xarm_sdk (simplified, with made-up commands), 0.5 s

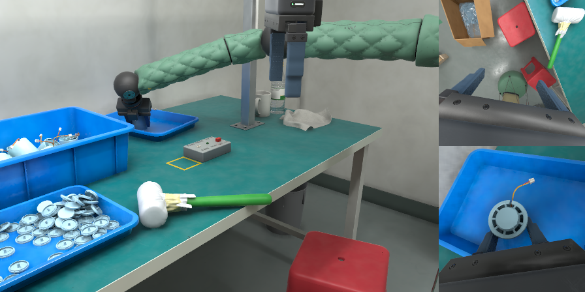R 1019 -672 780, -5 -61 -79, -100 8 0, 55. L 682 169 1094, 0 0 -100, 0 -100 0, 110. Camera 811 760 1206, -6 -94 -34, -100 6 1
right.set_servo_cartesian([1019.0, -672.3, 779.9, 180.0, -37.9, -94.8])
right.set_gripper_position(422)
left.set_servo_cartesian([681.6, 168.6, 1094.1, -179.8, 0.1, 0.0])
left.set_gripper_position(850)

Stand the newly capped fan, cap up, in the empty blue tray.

right.set_servo_cartesian([1018.1, -671.9, 775.9, 180.0, -37.9, -94.8])
right.set_gripper_position(330)
left.set_servo_cartesian([681.1, 169.1, 1094.4, -179.9, 0.1, 0.0])
